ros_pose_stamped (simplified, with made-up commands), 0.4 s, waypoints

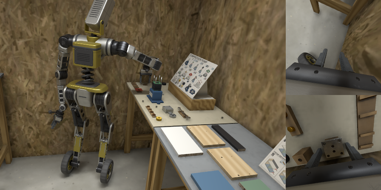R 459 -348 828, 0 0 -100, -45 89 0, 76. L 19 360 421, -22 40 -89, 83 56 4, 40. Base. Camera -1457 -647 1448, 92 15 -36, 20 -97 11
right_pose: {position: {x: 0.4586, y: -0.3482, z: 0.8277}, orientation: {x: -0.233, y: 0.973, z: 0.001, w: 0.002}}
right_gripper: {position: 0.0756}
left_pose: {position: {x: 0.0192, y: 0.3601, z: 0.4206}, orientation: {x: -0.450, y: -0.861, z: -0.129, w: 0.197}}
left_gripper: {position: 0.0397}
base: {forward: 0.0000, left: 0.0000, turn_left: 0.000}

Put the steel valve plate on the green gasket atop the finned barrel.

right_gripper: {position: 0.0244}
left_pose: {position: {x: 0.0193, y: 0.3601, z: 0.4206}, orientation: {x: -0.450, y: -0.861, z: -0.129, w: 0.197}}
